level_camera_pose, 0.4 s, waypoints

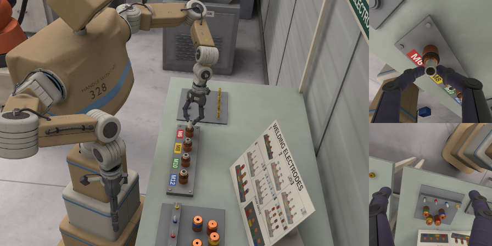R -168 970 725, 0 100 0, -12 0 99, 126, tips 0 -74 146, 0 74 147. L 70 1147 1319, -16 97 -20, 78 0 -63, 14, tips 0 16 146, 0 -15 146. Base. Camera 1245, 2 66 75, 100 -4 0
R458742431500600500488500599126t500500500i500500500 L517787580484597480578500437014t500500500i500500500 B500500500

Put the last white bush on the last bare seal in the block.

L517788579492599491578500437000t500491496i500513495 B501500500
